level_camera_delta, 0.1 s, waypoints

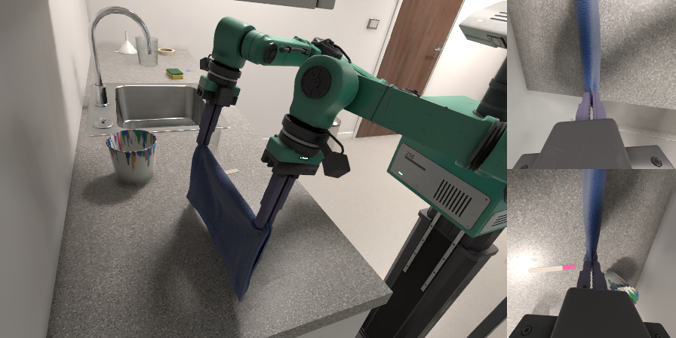R -76 328 614, -23 97 -12, -85 -26 -45, 3. L 60 328 363, -22 97 -12, 85 25 46, 4. Camera 507, 7 54 84, 99 -12 0

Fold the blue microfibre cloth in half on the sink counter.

R528524515502498501499 L527525514500498501498
